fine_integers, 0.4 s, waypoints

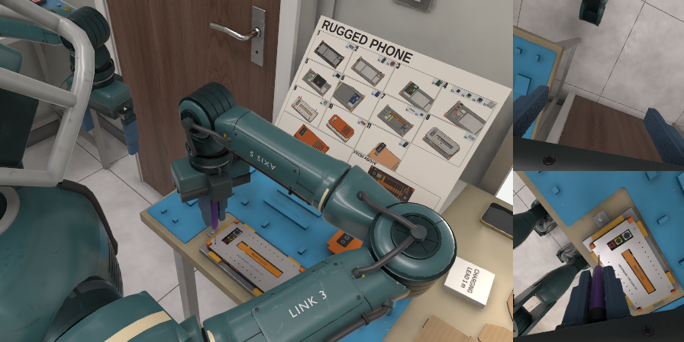R 324 -36 955, 0 0 -100, 93 -36 0, 14. L 306 231 982, 0 1 -100, -18 98 1, 110. Base. Camera 15 -401 1495, 55 49 -68, 68 -73 3
32398,-3643,95542,-25928,-17722,24,1359,30553,23145,98208,-2872,31258,141,11000,0,0,0

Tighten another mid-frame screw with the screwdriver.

32427,-3671,95482,-16213,-26907,6,0,30541,23139,98199,-2872,31260,137,11000,-10,-25,-1
